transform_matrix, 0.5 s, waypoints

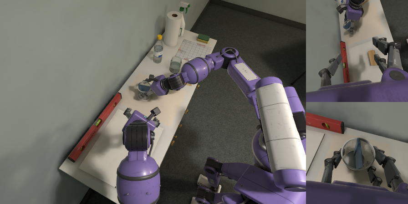R 721 -199 74, 71 0 -71, 1 -100 0, 78. L 605 74 265, 28 -60 -75, -94 0 -34, 100. Camera 439 384 920, 20 -52 -83, -90 -43 5
right matrix: 0.708 0.006 0.706 0.721 0.004 -1.000 0.004 -0.199 0.706 0.000 -0.708 0.074; gripper: 0.078
left matrix: -0.205 -0.939 0.277 0.605 -0.803 -0.001 -0.596 0.074 0.560 -0.344 -0.754 0.265; gripper: 0.100

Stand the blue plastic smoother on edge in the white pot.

right matrix: 0.707 0.005 0.707 0.794 0.003 -1.000 0.004 -0.197 0.707 0.000 -0.707 0.082; gripper: 0.073
left matrix: -0.205 -0.939 0.277 0.605 -0.803 -0.001 -0.596 0.075 0.560 -0.344 -0.753 0.265
